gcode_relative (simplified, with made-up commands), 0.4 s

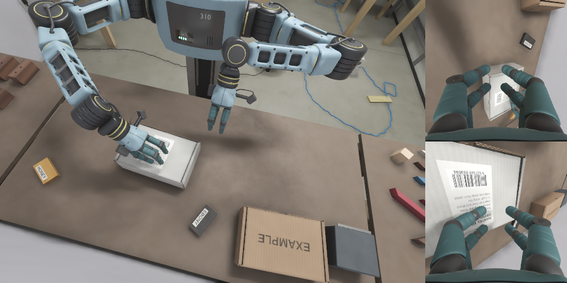R 558 -25 914, 6 57 -82, 8 82 57, 30, tips 19 -23 131, 19 23 131, -19 24 131, -19 -23 131. L 436 144 968, 49 -5 -87, 86 -8 50, 18, tips 18 17 131, 19 -17 131, -19 -17 131, -19 16 131. Base. Camera 758 163 1489, -45 -4 -89, -19 98 6

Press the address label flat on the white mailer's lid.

T1 G91 G1 X-2.3 Y-1.6 Z-12.4 A0.0 B0.0 C-0.6 S30.3
T2 G91 G1 X0.0 Y0.0 Z0.0 A0.0 B0.0 C0.0 S17.4
